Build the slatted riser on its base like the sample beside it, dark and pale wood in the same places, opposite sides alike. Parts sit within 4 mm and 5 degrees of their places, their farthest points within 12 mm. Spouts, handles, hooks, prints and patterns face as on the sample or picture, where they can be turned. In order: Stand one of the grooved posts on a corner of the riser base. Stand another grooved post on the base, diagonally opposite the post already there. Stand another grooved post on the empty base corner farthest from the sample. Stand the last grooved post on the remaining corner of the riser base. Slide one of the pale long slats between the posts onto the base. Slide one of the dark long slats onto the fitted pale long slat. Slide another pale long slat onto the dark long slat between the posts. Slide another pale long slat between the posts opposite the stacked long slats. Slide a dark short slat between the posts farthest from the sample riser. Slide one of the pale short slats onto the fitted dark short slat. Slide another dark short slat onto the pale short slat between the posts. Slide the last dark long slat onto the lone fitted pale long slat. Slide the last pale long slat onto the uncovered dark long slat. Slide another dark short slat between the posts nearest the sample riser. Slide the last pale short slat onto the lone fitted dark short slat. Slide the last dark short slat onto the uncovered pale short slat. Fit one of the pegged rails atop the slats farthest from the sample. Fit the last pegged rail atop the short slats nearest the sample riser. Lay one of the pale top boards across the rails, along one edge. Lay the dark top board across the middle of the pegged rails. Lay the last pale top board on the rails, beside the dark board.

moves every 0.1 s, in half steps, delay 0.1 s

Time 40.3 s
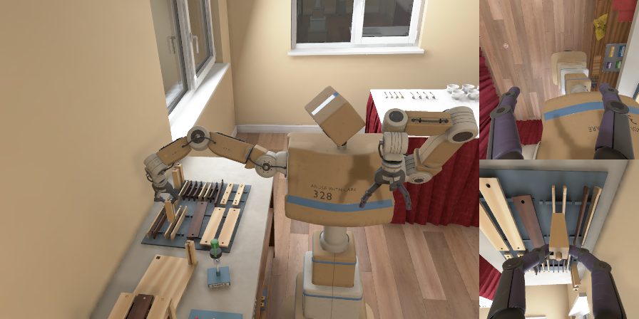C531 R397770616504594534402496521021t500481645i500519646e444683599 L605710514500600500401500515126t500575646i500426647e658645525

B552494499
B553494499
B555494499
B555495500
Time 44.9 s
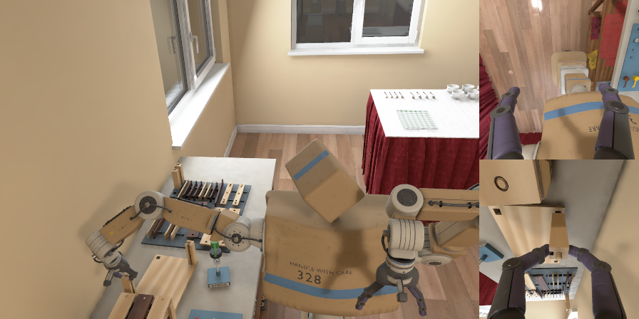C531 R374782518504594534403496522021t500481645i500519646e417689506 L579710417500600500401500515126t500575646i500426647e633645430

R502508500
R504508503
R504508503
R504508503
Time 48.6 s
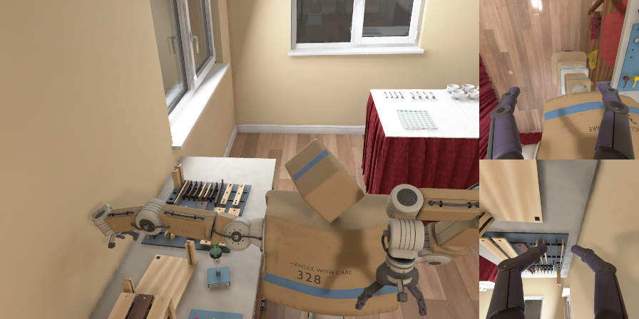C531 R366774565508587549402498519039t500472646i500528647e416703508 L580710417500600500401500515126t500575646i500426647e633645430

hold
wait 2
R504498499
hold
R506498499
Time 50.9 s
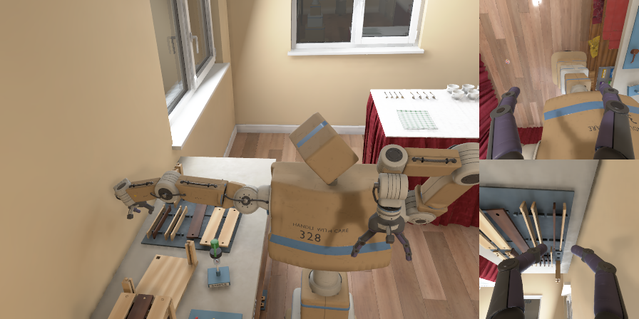C531 R374774616508587549402498518039t500472646i500528647e424703563 L588709470500600500401500514126t500575646i500426647e643645487

B427499501
B426500501
B426500502
B428500502
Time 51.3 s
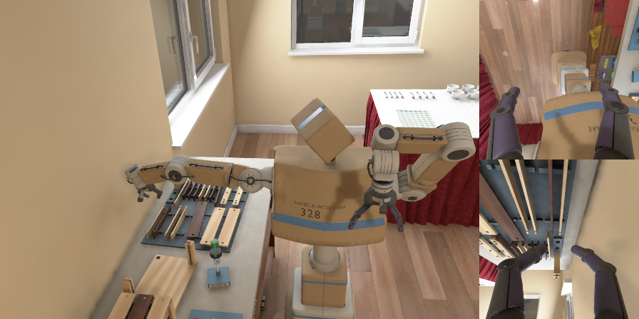C531 R377774646508587549402498518039t500472646i500528647e429703593 L593710501500600501401500514126t500575646i500426647e647645519

B431500501
B434500501
B436500501
B442500501
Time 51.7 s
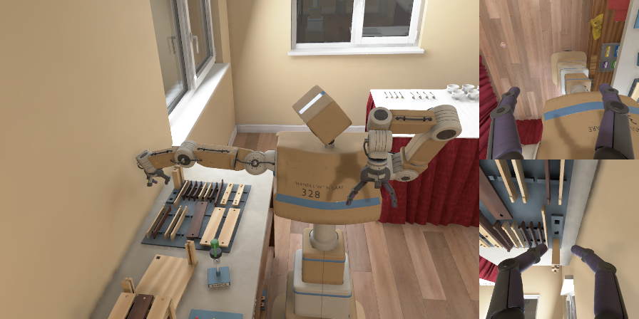C531 R381774675507587549402498517039t500472646i500528647e433703621 L597709530500600500401500514126t500575646i500426647e651645547

B445500501
B452500501
B457500501
B464500501
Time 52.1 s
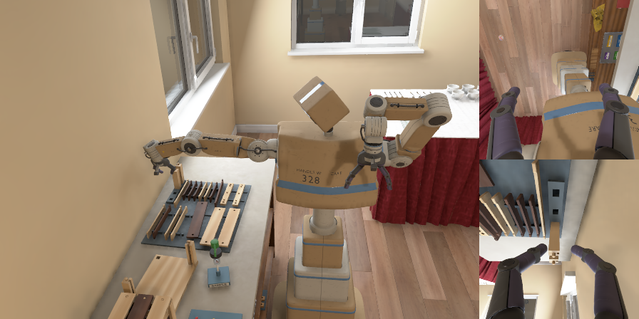C531 R384774697507587549402498517039t500472646i500528647e435703642 L601709553500600500401500513126t500575646i500426647e654645569

B470500501
B477500501
B485500500
B493500500
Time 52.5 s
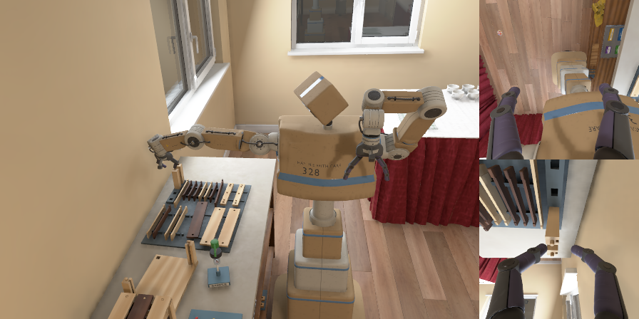C531 R386774708507587549401498517039t500472646i500528647e437703652 L602709565500600500401500513126t500575646i500426647e656645579

hold
hold
hold
hold
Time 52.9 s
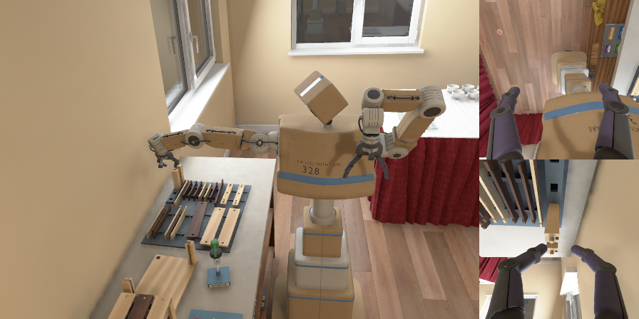C531 R386774708507587549401498517039t500472646i500528647e437703652 L602710565500600500401500513126t500575646i500426647e656645580

hold
R514496511500502500500
R523494517500504500500
R524500520500504500500
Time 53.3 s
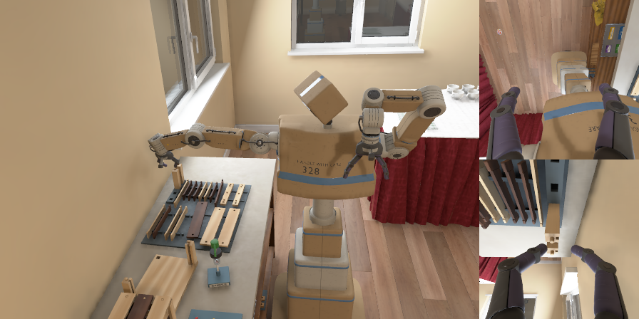C531 R387774710508587549402498518039t500472646i500528647e437701653 L602710565500600500401500513126t500575646i500426647e656645580

R522508519500504500500
R514512511
R507512504
R504510499
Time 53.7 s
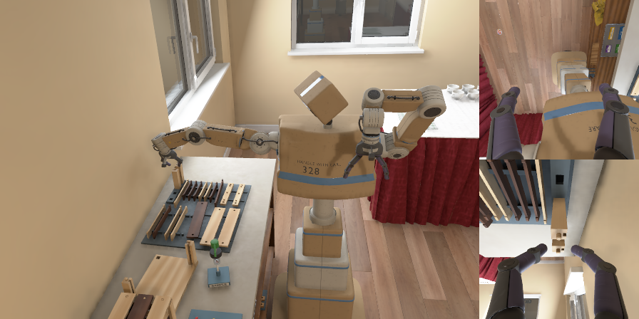C531 R390776712509587549402499520039t500472646i500528647e438700655 L603710565500600500401500513126t500575646i500426647e656645580

R504504501
hold
hold
hold
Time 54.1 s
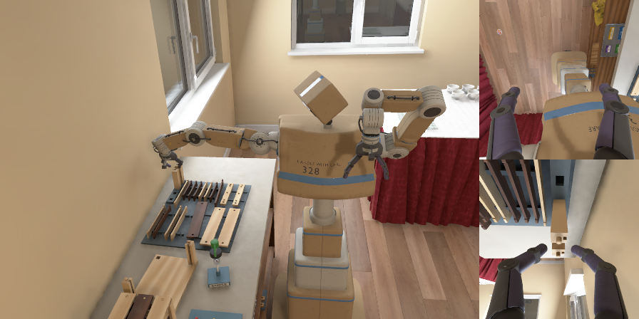C531 R390778712509587549402499520039t500472646i500528647e438701655 L602710565500600500401500513126t500575646i500426647e656645580

R504514501500498500500
R506530501
R504534501
R504526501
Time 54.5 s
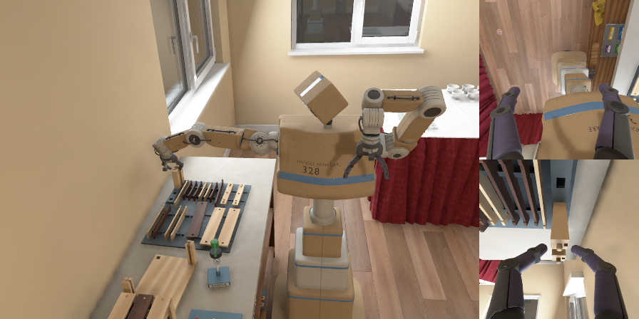C531 R390783713509587549402499519039t500472646i500528647e438704655 L602710565500600500401500513126t500575646i500426647e656645580

R504518501
R504510501
hold
hold
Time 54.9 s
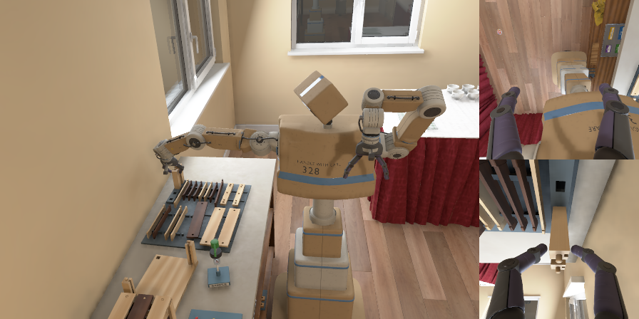C531 R390787713508587549402499519039t500472646i500528647e437706655 L602710565500600500401500513126t500575646i500426647e656645580

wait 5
Rt500512500i500488500
Rt500507498i500489497
Rt500504500i500495500
Rt500506498i500491497
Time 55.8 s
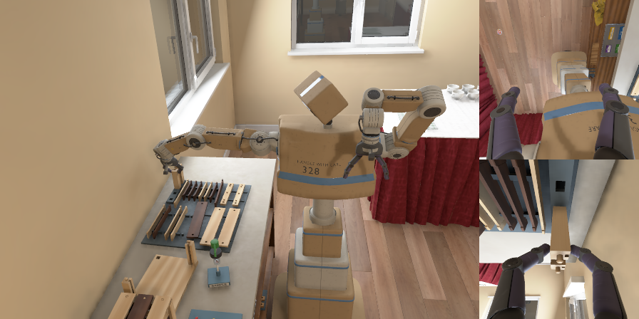C531 R390787713508587549402499519026t500479646i500521647e437706655 L602710565500600500401500513126t500575646i500426647e656645580

Rt500519493i500476490
Rt500528487i500462480
R504490501t500529485i500459476
R504484501500498502500
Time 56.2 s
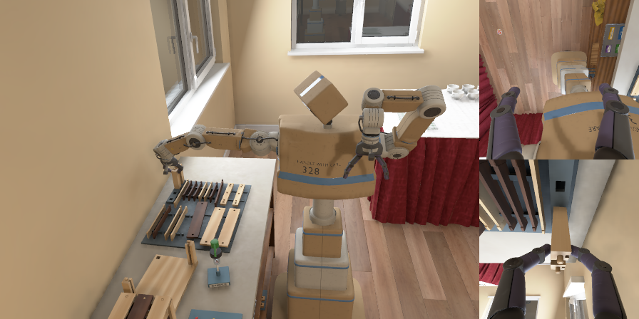C531 R390787713508587549402499519022t500481645i500519646e437706655 L602710565500600500401500513126t500575646i500426647e656645580

R506476501t500527486i500460477
R506470501
R504468501
R504474499
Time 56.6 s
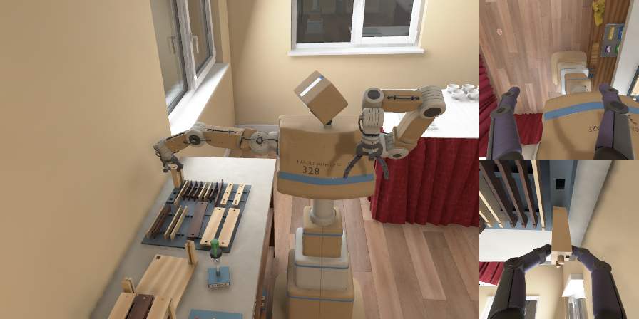C531 R390782713507587549402498518021t500482645i500519646e438702656 L603710565500600500401500513126t500575646i500426647e656645580

R504484499
hold
hold
R504496501
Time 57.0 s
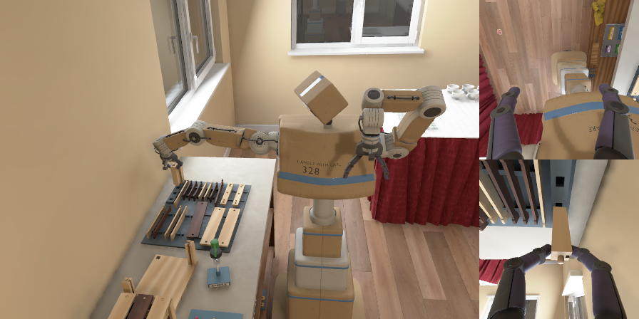C531 R390780713507587549402498518021t500482645i500519646e438701656 L602710565500600500401500513126t500575646i500426647e656645580

hold
R505490495500496500500
R506480481500486500500
R505474458500472500500
R504474433500456500500
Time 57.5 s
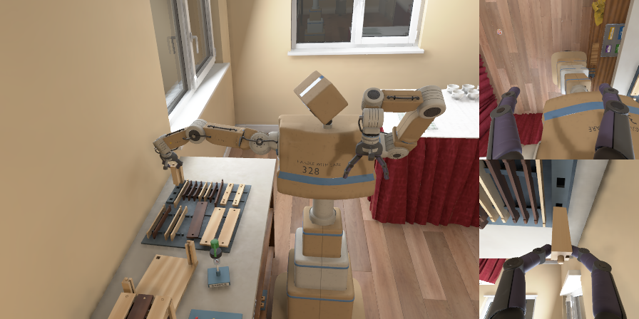C531 R390778710504587550401498511021t500482645i500519646e440693657 L602710565500600500401500513126t500575646i500426647e656645580

R502478413500442500500
R501482398500432500500
R503486392498428500500
R503490390498426500500
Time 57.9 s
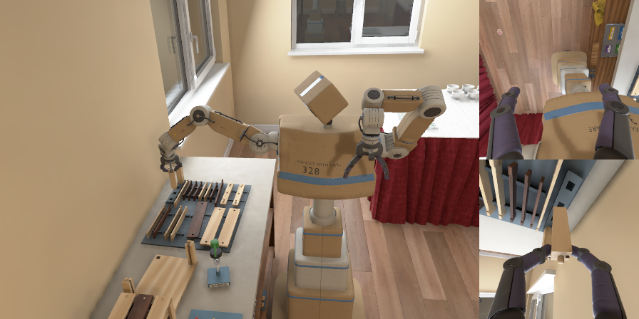C531 R390774691482586547405498467021t500482645i500519646e447676660 L603710565500600500401500513126t500575646i500426647e656645580

R503492392498426500500
R503494392498426500500
R502494394498426500500
R502494394498424500500
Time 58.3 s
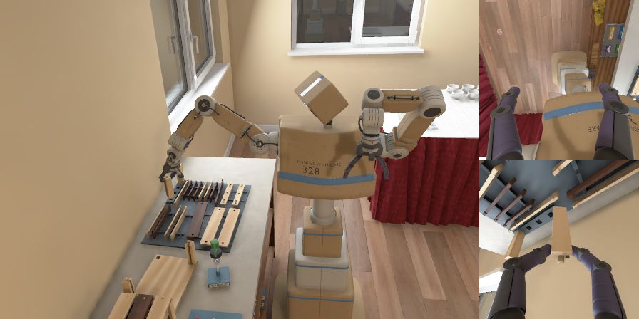C531 R389772666460587530436498423021t500482645i500519646e451669660 L602710565500600500401500513126t500575646i500426647e656645580

R500496394498424500500
R500498396498426498500
R498496393498426500500
R498496393498424500500
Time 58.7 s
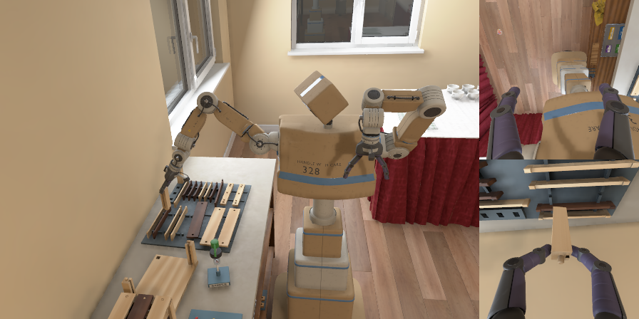C531 R388772643451587504487497401021t500482645i500519646e452668661 L603710565500600500401500513126t500575646i500426647e656645580

R498498395498424500500
R498500395498424500500
R496502395500424500500
R496502395500426500500
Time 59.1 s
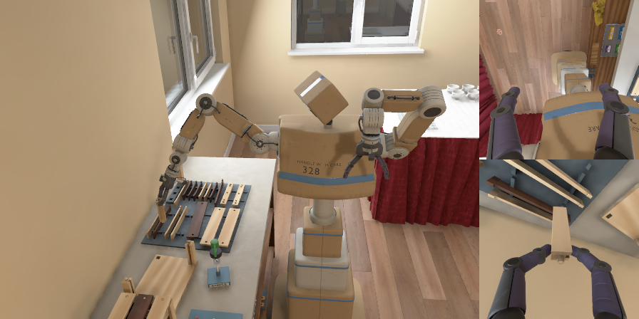C531 R388773619456587477541496409021t500482645i500519646e449671659 L602710565500600500401500513126t500575646i500426647e656645580

R497502391498424500500
R497504393498424500500
R495506399500428500500
R496508405500434500500
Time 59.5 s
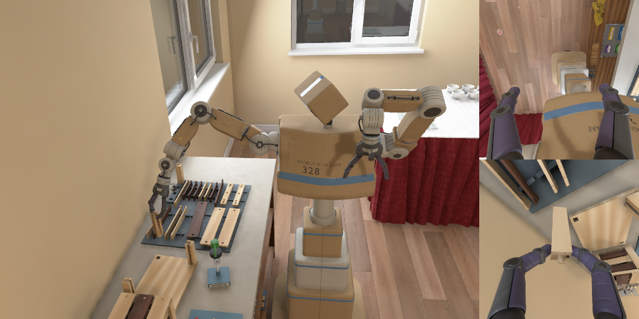C531 R387774595476587457583496445021t500482645i500519646e442680650 L602710565500600500401500513126t500575646i500426647e656645580

R497512420500444500500
R499518438498456500500
R500520463498472500500
R501520486
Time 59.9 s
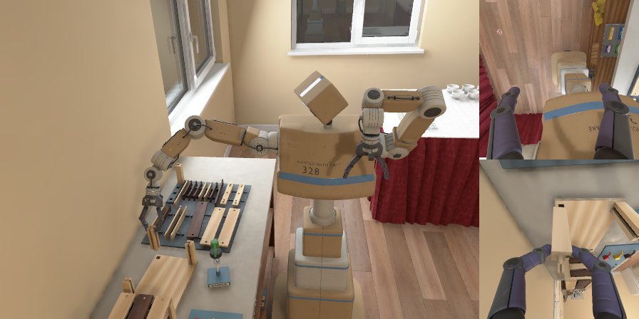C531 R386778579494587452598495479021t500482645i500519646e437691640 L602710565500600500401500513126t500575646i500426647e656645580

R502516500
R503510503
R503506503
R503504503500500502500
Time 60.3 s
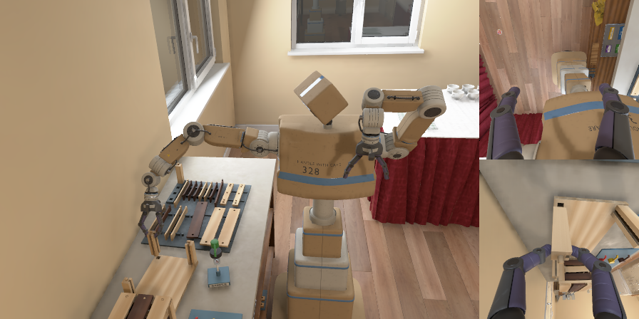C531 R386782578495587451598495482021t500482645i500519646e436694639 L603709565500600500401500513126t500575646i500426647e656645580

R503502503
hold
hold
hold
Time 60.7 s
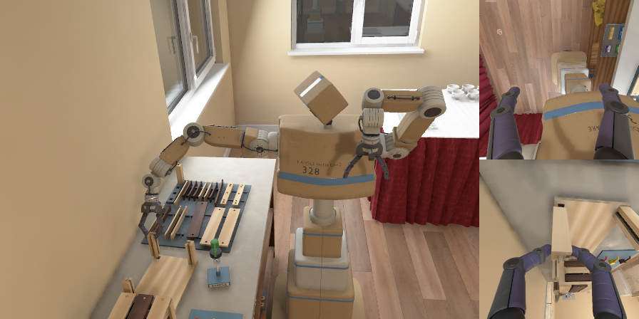C531 R386783578495587451598496482021t500482645i500519646e436694639 L602710565500600500401500513126t500575646i500426647e656645580

R503496503
hold
R507498506
R511500506498502502500
R512500509
R509502506
R505504503
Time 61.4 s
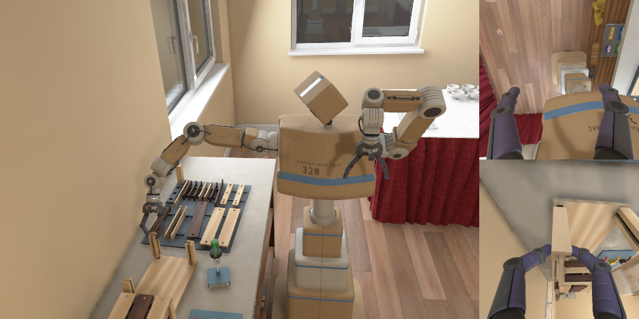C531 R387784579494587450598496481021t500482645i500519646e436694641 L602710565500600500401500513126t500575646i500426647e656645580

R503508503
R503508503
R503508503
R503510505
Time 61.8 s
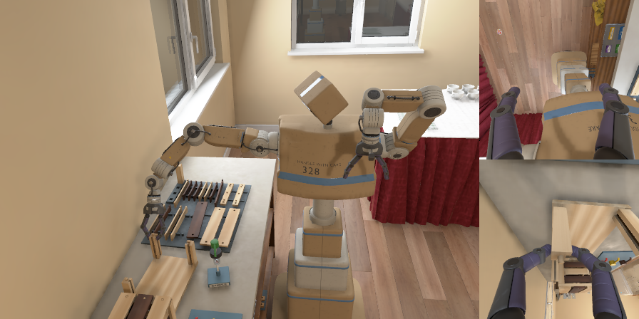C531 R387786578494586450598496481021t500482645i500519646e436695640 L603710565500600500401500513126t500575646i500426647e656645580

R503512505
R503516505
R503518503
R503520503
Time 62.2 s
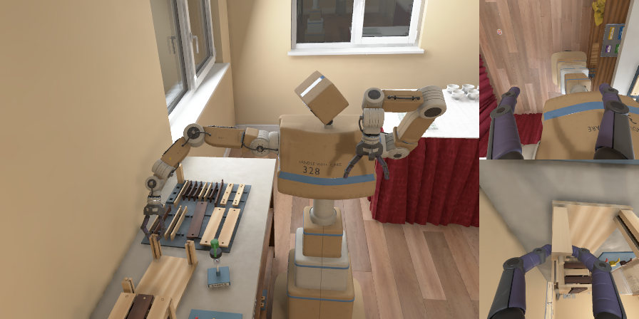C531 R387787578494586450598496481020t500483644i500519646e436697640 L603710565500600500401500513126t500575646i500426647e656645580

R505522505
R505522505
R505518505
hold
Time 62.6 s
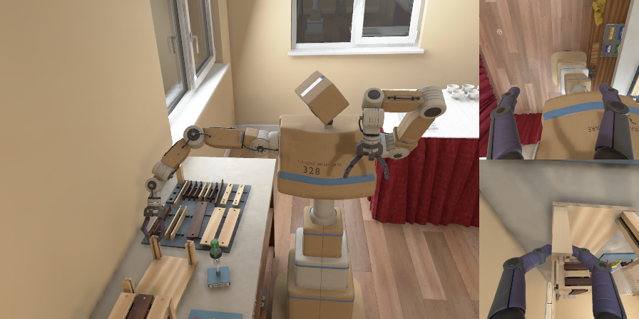C531 R387789578494586450598496481020t500483644i500519646e435699640 L603710565500600500401500513126t500575646i500426647e655645580

hold
R505506505
R503498503500500500500t500519492i500468485
R503498503t500504499i500488496
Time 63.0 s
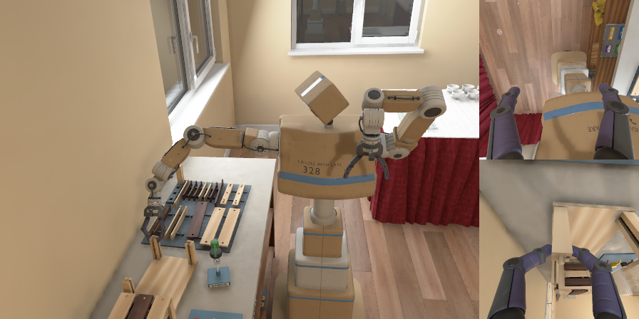C531 R387789578494586450598496481020t500483644i500519646e435698640 L602710565500600500401500513126t500575646i500426647e655645580

Rt500491501i500505500
Rt500489502i500508501
Rt500489502i500509501
Rt500495501
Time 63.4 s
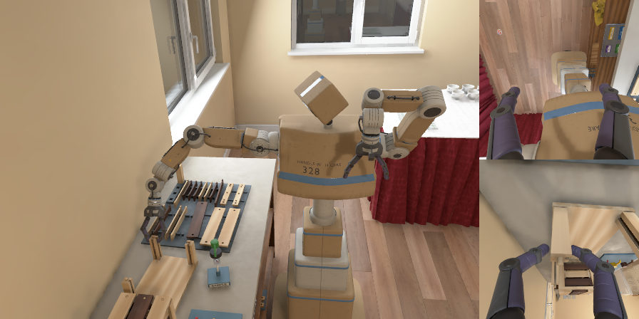C531 R387789578494586450598496481037t500472646i500526647e436698640 L602710565500600500401500513126t500575646i500426647e656645580

Rt500499500i500502500
R503492503t500501500
R503492503i500499500
Rt500501500
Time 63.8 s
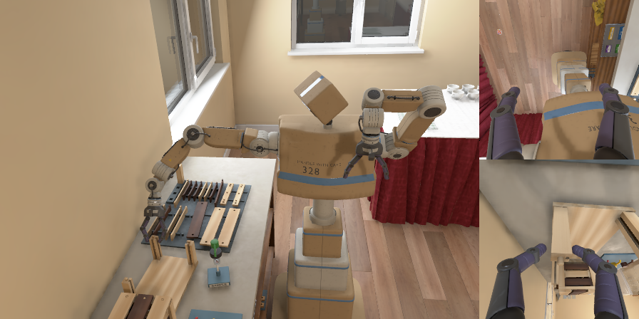C531 R387789579494586450598496481041t500471646i500528647e436697640 L603709565500600500401500513126t500575646i500426647e656645580

hold
hold
R503476505
R504454511502500500500
R502442539508500500500
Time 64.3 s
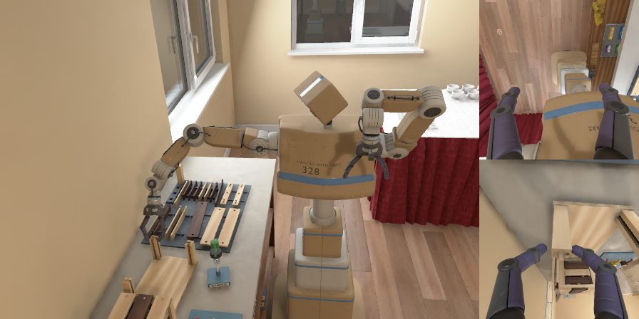C531 R387784579493586450598497481039t500472646i500528647e436693641 L602710565500600500401500513126t500575646i500426647e656645580

R499442571515500497500
R495448601519498496500
R493456619524498495500
R493468627528498496500
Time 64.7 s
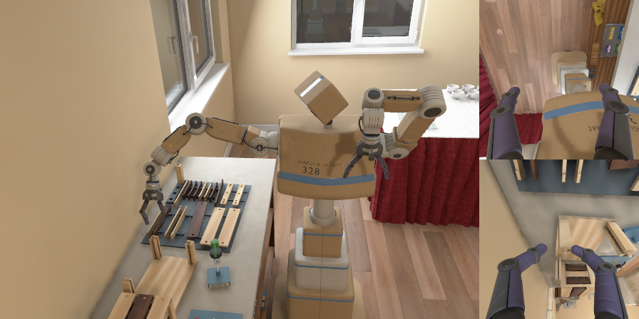C531 R386774599496592462598497481039t500472646i500528647e440682645 L603709565500600500401500513126t500575646i500426647e656645580

R493474629529500496500
R493480629528500494500
R492482631528498494500
R492488631528498496500
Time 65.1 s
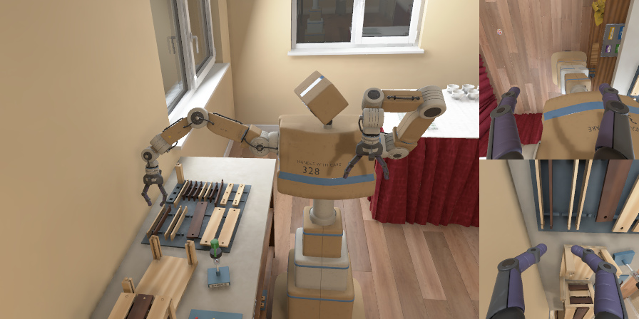C531 R384771627499598481598497481039t500472646i500528647e442677646 L603710565500600500401500513126t500575646i500426647e656645580

R494492632529498496500
R494496623528498496500
R494502611526500495500
R495508589521500496500
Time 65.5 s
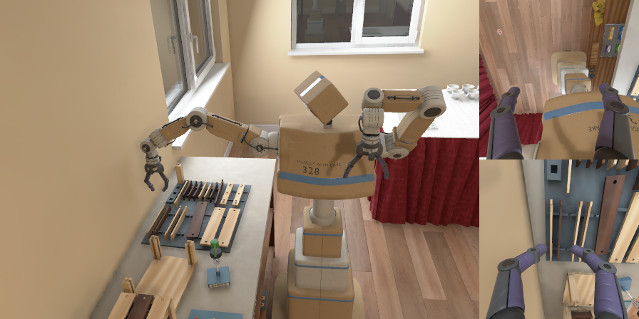C531 R382770653503600500598497481039t500472646i500528647e441681646 L603710565500600500401500513126t500575646i500426647e656645580

R496512565515500499500
R499514541508500500500
R503514523506500499500
R502506511
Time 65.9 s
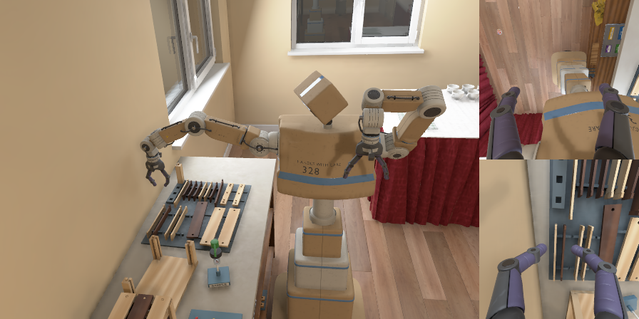C531 R381774663504600508598497481039t500472646i500528647e439685647 L602710565500600500401500513126t500575646i500426647e656645580

hold
hold
R504496501
hold
B499500500
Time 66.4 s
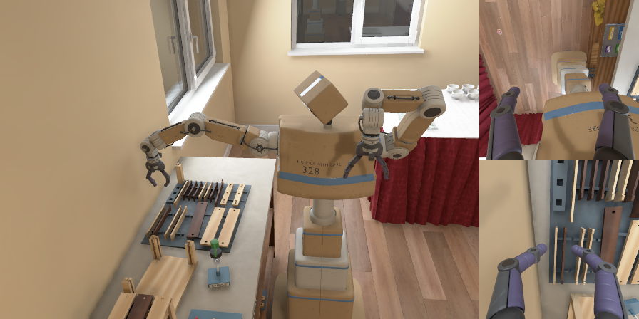C531 R381774664504600508598498481039t500472646i500528647e439686646 L602710565500600500401500513126t500575646i500426647e656645580

B493500500
B481501499
B468501499
B456502498
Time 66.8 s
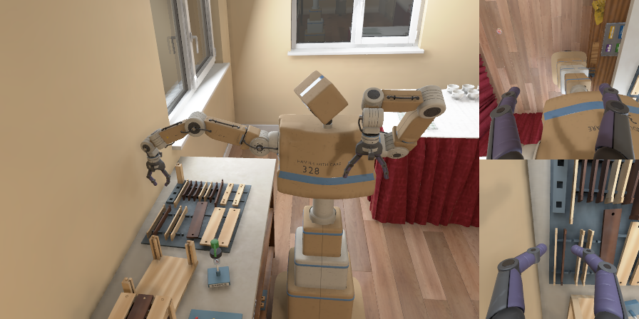C531 R382774668504600509598498481039t500472646i500528647e440686655 L603710569500600501401500513126t500575646i500426647e657645587

B447502498
B441502498
B437503497
B437503497
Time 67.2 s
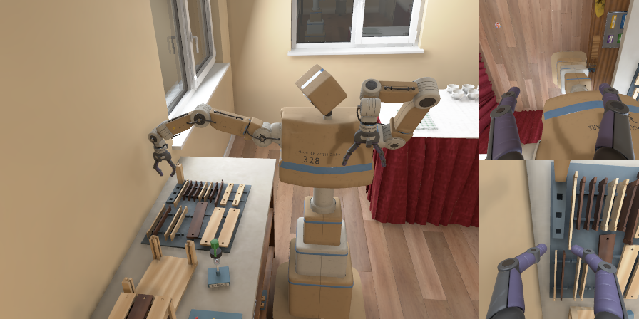C531 R386774690504600508598498480039t500472646i500528647e443686672 L607709590500600500401500514126t500575646i500426647e660645604

B440502498
B448502498
B456502498
B468502498
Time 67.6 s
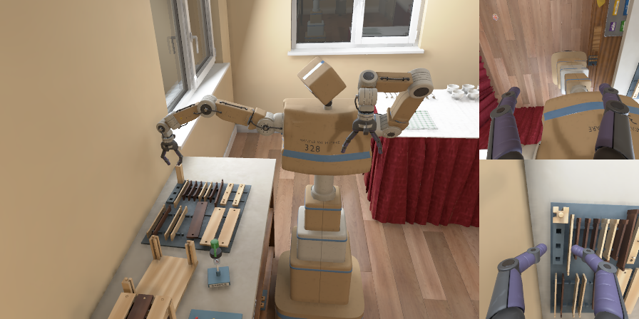C531 R391774719504600508598498480039t500472646i500528647e449686702 L611709617500600500401500514126t500575646i500426647e665645632

B482501499
hold
hold
hold
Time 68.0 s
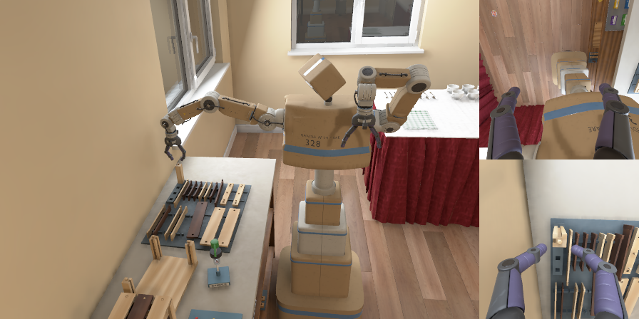C531 R392774726504600508598498479039t500472646i500528647e450686707 L612710624500600500401500515126t500575646i500426647e666645637

hold
hold
R508500512
R510506512
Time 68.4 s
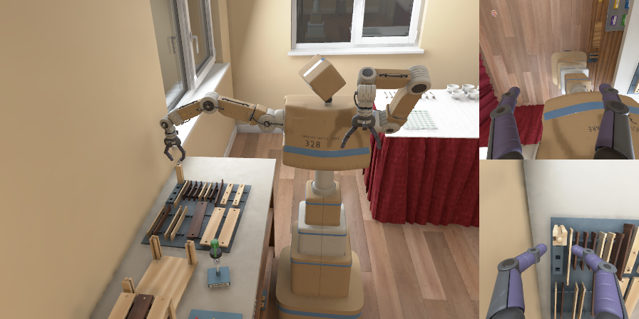C531 R392774725504600508598498479039t500472646i500528647e450686708 L612709623500600500401500515126t500575646i500426647e666645637

R508510510
R505512505
R502510502
R502504502
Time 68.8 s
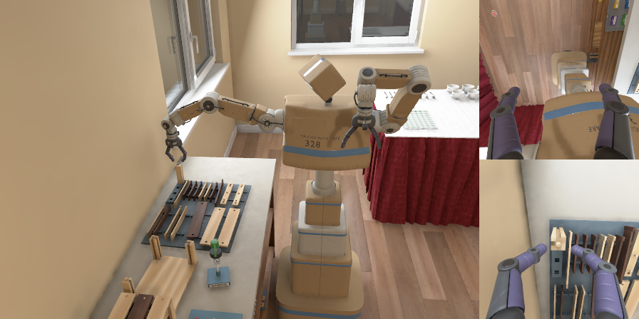C531 R393777727504600508598497479039t500472646i500528647e450687708 L612710623500600500401500515126t500575646i500426647e666645637

hold
hold
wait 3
R502498500
R502500500
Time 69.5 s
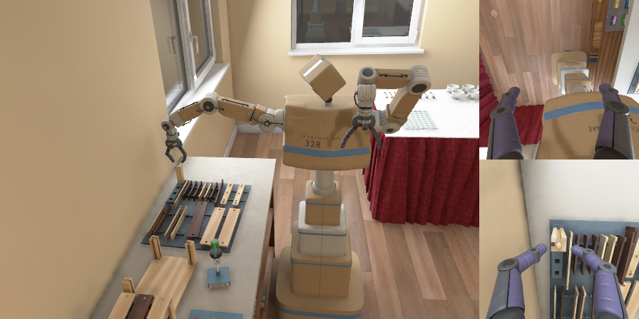C531 R393778727504600508598498479039t500472646i500528647e450687708 L612710623500600500401500515126t500575646i500426647e666645637

hold
hold
hold
R506512501500500502500
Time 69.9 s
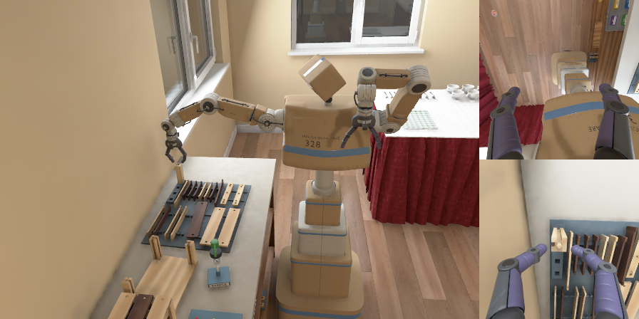C531 R393778727504600508598498479039t500472646i500528647e450688708 L612710623500600500401500515126t500575646i500426647e666645637

R506528501
R504534501
R502528500
R504518501
